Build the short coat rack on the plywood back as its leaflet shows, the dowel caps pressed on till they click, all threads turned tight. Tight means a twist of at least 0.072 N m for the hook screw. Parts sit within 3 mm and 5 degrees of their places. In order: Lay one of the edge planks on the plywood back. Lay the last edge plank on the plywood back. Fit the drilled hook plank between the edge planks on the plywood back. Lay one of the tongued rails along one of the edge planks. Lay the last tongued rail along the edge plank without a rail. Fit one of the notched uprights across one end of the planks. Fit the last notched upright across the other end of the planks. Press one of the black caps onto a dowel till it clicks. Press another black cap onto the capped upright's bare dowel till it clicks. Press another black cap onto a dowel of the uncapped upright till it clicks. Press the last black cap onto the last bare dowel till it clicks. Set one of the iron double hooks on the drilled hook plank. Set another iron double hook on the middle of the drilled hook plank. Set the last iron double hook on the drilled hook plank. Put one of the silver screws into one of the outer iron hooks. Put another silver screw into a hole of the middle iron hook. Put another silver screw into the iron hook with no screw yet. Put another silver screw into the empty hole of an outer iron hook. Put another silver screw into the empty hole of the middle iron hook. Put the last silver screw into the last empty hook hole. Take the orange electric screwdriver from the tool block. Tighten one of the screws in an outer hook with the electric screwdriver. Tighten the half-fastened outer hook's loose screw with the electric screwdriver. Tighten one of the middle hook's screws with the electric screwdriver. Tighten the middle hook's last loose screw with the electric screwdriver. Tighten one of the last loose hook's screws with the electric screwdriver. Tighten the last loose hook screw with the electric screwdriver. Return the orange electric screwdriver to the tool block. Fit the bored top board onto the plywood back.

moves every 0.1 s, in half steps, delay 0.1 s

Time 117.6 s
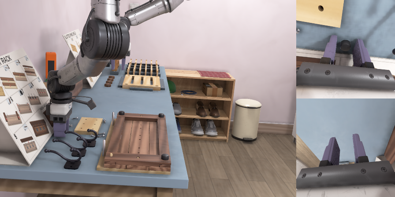C514 R475575647500600500400500501031e540486671 L436616553500600500500500400036e477528496

hold
L500500500500500500464
hold
hold
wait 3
L500492500
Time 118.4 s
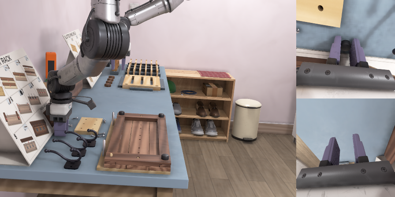C514 R475575647500600500400500501031e540486671 L436616553500600500500500400021e477528496

L500472500
L501448498e505494473
L503420497
L514412483
L541440451
